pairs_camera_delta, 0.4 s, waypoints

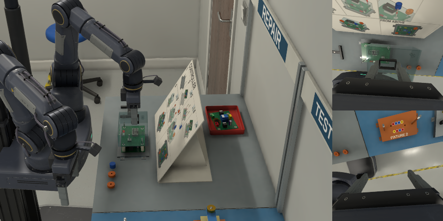R -272 215 1367, 0 83 55, -7 55 -83, 110. L -114 24 1746, 0 84 55, 4 55 -84, 45. Base. Camera 2002, 0 -83 -55

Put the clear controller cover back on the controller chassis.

R: position x=+0 y=+1 z=+0 rotation rx=+0.0 ry=+0.0 rz=+0.1 | L: position x=-8 y=-22 z=+64 rotation rx=+0.1 ry=+0.2 rz=+0.1 grip=-11 | base forward=+0 left=+0 turn_left=+0.0
